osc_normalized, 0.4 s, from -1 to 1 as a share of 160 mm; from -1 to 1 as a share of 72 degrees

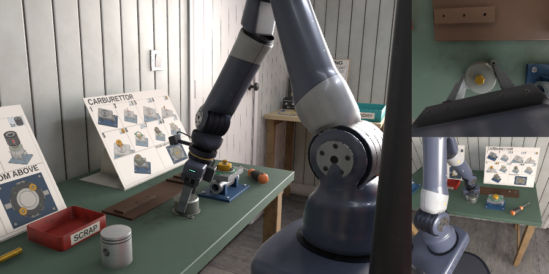R 447 18 26, 28 14 -95, 46 -89 0, 63. Base. Camera -160 664 382, 63 -75 -21, -77 -64 0

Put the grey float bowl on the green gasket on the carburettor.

[-0.002, -0.010, 0.058, -0.001, 0.002, -0.006, -0.03, 0.000, 0.000, 0.000]
